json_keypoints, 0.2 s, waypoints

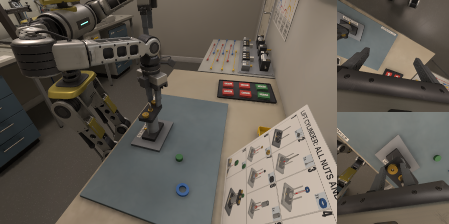R 443 -278 152, 0 0 -100, 76 -65 0, 36. L 403 -26 358, 0 0 -100, 0 100 0, 110. Base. Camera 553 -843 526, -8 80 -60, 100 7 -5
{"right": {"points": [442.8, -277.9, 271.8, 421.3, -259.9, 151.9, 463.7, -295.8, 151.8]}, "left": {"points": [402.8, -26.0, 478.2, 402.8, 38.9, 358.2, 402.9, -91.1, 358.2]}, "base": [0.0, 0.0, 0.000]}

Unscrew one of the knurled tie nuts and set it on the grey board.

{"right": {"points": [443.0, -277.6, 273.1, 444.1, -249.6, 153.1, 441.9, -305.1, 153.0]}, "left": {"points": [402.7, -25.7, 478.5, 402.7, 39.3, 358.5, 402.8, -90.7, 358.5]}, "base": [-0.7, 0.0, 0.000]}
